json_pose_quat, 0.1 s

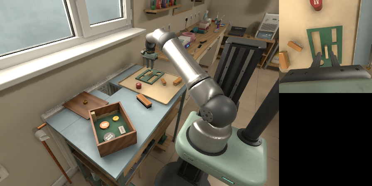R -396 -549 101, 1 1 -100, -2 -100 -1, 30. Base. Camera 515 -13 625, -66 -46 -60, -57 82 -1
{"arm": {"position": [-0.396, -0.549, 0.101], "rotation": [0.004, -1.000, 0.010, -0.003], "gripper": 0.030}, "base": [0.000, 0.000, 0.000]}

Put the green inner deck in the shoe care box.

{"arm": {"position": [-0.413, -0.551, 0.082], "rotation": [0.000, -1.000, 0.007, 0.002]}}
